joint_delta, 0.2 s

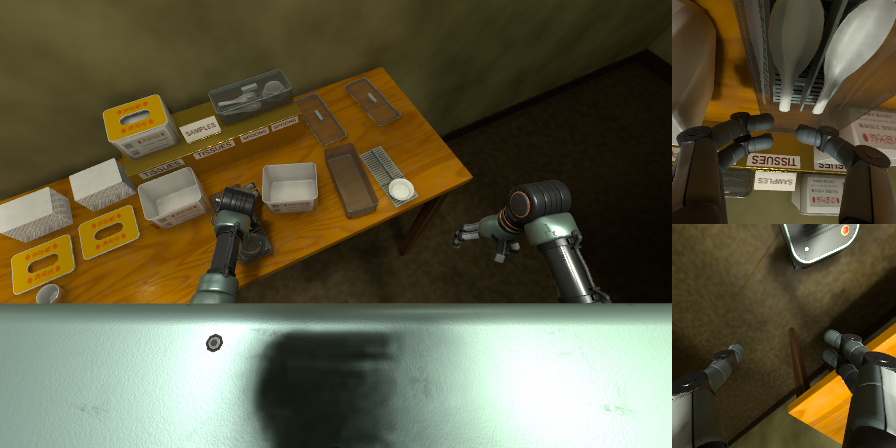R joints -11 31 110 31 -97 -60, 364 -360 146, 0 0 -100, 33 94 0, 87, tips 0 -53 146, 12 52 147, -12 51 147. L joints 3 -2 80 -27 -51 -46, 550 300 72, 53 33 -78, -54 84 -2, 23, tips 0 21 130, 12 -19 131, -12 -19 131. Torso joints 945. Base. Head 0 65. Camera 113 -1 834, 42 0 -91, 0 -100 0

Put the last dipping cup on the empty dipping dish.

R500500500500500500501t500500500i500500500m500500500 L493500530508479486499t500501500i500500500m500500500 B500500500
